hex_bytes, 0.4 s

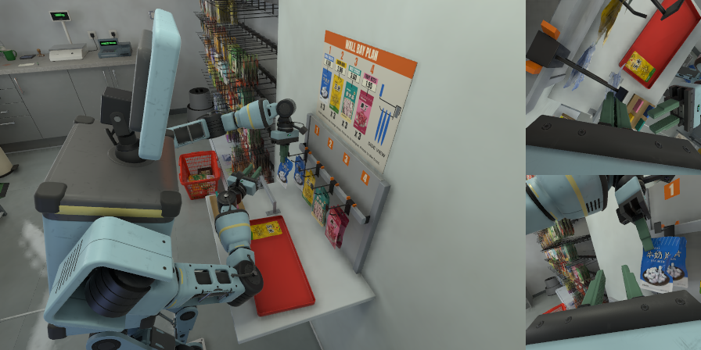R -34 654 928, 46 -11 88, 89 -1 -46, 30. L 84 633 963, -3 96 -29, -79 -20 -57, 2. Base. Camera 1674, 0 59 80, 100 0 0

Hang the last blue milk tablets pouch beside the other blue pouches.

800800800800800800B968337B57E97D27F1845FFF800800800
